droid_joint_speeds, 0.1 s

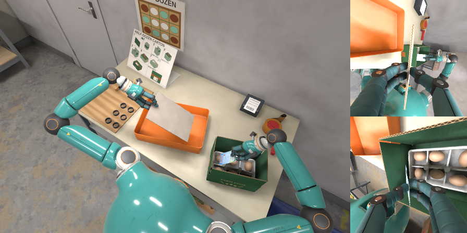R joints 115 72 -72 101 132 -84 120, 442 -116 217, -28 42 -86, 36 -79 -50, 0, tips 0 -7 145, 12 6 146, -12 6 146. L joints 100 135 -54 117 -19 72 -51, 349 306 371, 31 -70 -65, 27 -59 76, 0, tips 0 9 145, 12 -7 146, -12 -8 146. Torso joints 403. Base. Camera -35 -134 1117, 44 36 -83, 62 -78 -1

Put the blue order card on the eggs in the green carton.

[-0.13, -0.11, -0.17, 0.27, -0.22, 0.43, 0.11, 1.00, 0.000, 0.000, 0.000, 0.000, 0.000, 0.000, 0.000, 0.000, 0.000, 0.02, 0.01, 0.05, -0.03, 0.01, 0.04, 0.03, 1.00, 0.000, 0.000, 0.000, 0.000, 0.000, 0.000, 0.000, 0.000, 0.000, -0.015, 0.000, 0.000, 0.00]
